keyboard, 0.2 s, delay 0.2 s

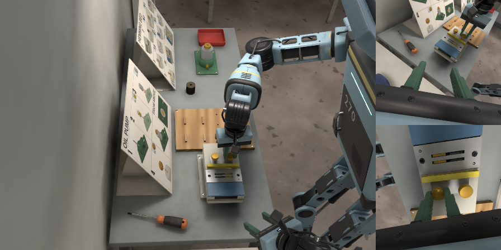R 176 1093 837, -1 100 -1, -99 -1 -15, 23. L 214 975 522, -41 58 71, 87 0 50, 50. Base. Camera 1193, 2 75 66, 100 -3 0

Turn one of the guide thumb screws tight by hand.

R> z10
